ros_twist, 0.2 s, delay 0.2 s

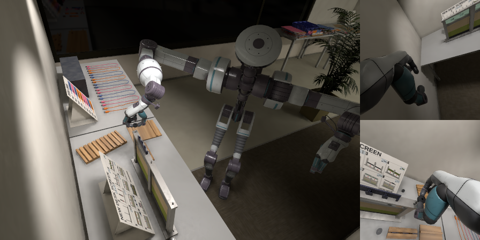R 595 -518 310, 1 0 -100, 57 -82 0, 10, tips 24 36 133, 27 78 135, 9 55 79. L 539 416 388, 0 0 -100, -94 34 -1, 27, tips 24 -25 133, 25 -90 135, 9 -54 93. Base. Camera 1406 23 1150, -74 -25 -63, -38 92 8

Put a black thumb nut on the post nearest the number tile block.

right_twist: {linear: {x: 0.005, y: 0.000, z: -0.051}, angular: {x: 0.00, y: 0.02, z: 0.00}}
right_gripper: {position: 0.000}
right_thumb: {thumb_x: 0.000, thumb_y: 0.000, thumb_z: 0.000}
right_index: {index_x: 0.000, index_y: 0.000, index_z: 0.000}
right_middle: {middle_x: 0.000, middle_y: 0.000, middle_z: 0.000}
left_twist: {linear: {x: 0.000, y: 0.000, z: 0.000}, angular: {x: 0.00, y: 0.00, z: 0.00}}
left_gripper: {position: 0.026}
left_thumb: {thumb_x: 0.000, thumb_y: 0.000, thumb_z: 0.000}
left_index: {index_x: 0.000, index_y: 0.000, index_z: 0.000}
left_middle: {middle_x: 0.000, middle_y: 0.000, middle_z: 0.000}
cmd_vel: {linear: {x: 0.000, y: 0.000}, angular: {z: 0.00}}
